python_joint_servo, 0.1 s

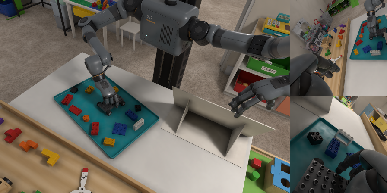R joints 45 51 -57 114 73 -54 -14, 507 -20 801, 0 2 -100, 24 97 2, 52, tips 17 0 124, 28 93 125, 6 44 75, -13 40 67. L joints 41 98 -7 67 122 -104 -51, 462 560 1161, 0 0 -100, -62 78 0, 96, tips 17 13 122, 29 -106 123, 6 -107 125, -18 -107 121. Torso joints 578. Base. Camera 1008 502 1607, -59 -36 -72, -59 80 8
right.servo_j([0.779, 0.882, -0.986, 1.986, 1.273, -0.948, -0.236])
right.gripper.move(0.052)
right.move_thumb(0.017, 0.000, 0.124)
right.move_index(0.028, 0.093, 0.125)
right.move_middle(0.006, 0.044, 0.075)
right.move_ring(-0.013, 0.040, 0.067)
left.servo_j([0.723, 1.718, -0.127, 1.176, 2.130, -1.821, -0.889])
left.gripper.move(0.096)
left.move_thumb(0.017, 0.013, 0.122)
left.move_index(0.029, -0.106, 0.123)
left.move_middle(0.006, -0.107, 0.125)
left.move_ring(-0.018, -0.107, 0.121)
torso.move(0.578)
base.move(0.000, 0.000, 0.000)

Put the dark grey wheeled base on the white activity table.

right.servo_j([0.778, 0.883, -0.987, 1.988, 1.271, -0.947, -0.235])
right.gripper.move(0.047)
right.move_thumb(0.017, 0.005, 0.124)
right.move_index(0.027, 0.088, 0.125)
